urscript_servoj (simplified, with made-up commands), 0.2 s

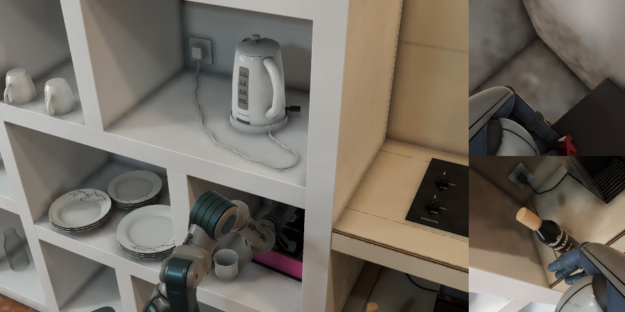R joints 120 56 48 119 -14 -23 41, 462 7 101, -37 90 -24, 84 21 -50, 93, tips 15 -10 122, 21 103 119, 4 105 123, -13 105 119, -28 101 98. L joints 153 3 -25 118 -12 61 -13, 608 452 191, 68 39 -62, -56 -26 -78, 0, tips 16 -37 121, 24 -51 120, 5 -51 123, -8 -29 64, -17 -31 57. Torso joints 398. Camera -193 -733 1360, 36 74 -56, 89 -46 -3
right: servoj([2.0938, 0.9732, 0.8369, 2.0704, -0.2455, -0.4044, 0.7119])
right: rq_move(0)
right: set_thumb([0.015, -0.010, 0.122])
right: set_index([0.021, 0.103, 0.119])
right: set_middle([0.004, 0.105, 0.123])
right: set_ring([-0.013, 0.105, 0.119])
right: set_little([-0.028, 0.101, 0.098])
left: servoj([2.6646, 0.0484, -0.4432, 2.0625, -0.2025, 1.0705, -0.2221])
left: rq_move(255)
left: set_thumb([0.016, -0.037, 0.121])
left: set_index([0.024, -0.051, 0.120])
left: set_middle([0.005, -0.051, 0.123])
left: set_ring([-0.008, -0.029, 0.064])
left: set_little([-0.017, -0.031, 0.057])
set_torso([0.398])

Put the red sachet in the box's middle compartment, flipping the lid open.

left: servoj([2.6975, -0.0074, -0.4271, 2.1103, -0.0774, 0.9024, -0.2580])
left: set_thumb([0.017, -0.054, 0.115])
left: set_index([0.021, -0.040, 0.116])
left: set_middle([0.005, -0.041, 0.118])
left: set_ring([-0.008, -0.029, 0.063])
left: set_little([-0.016, -0.031, 0.057])
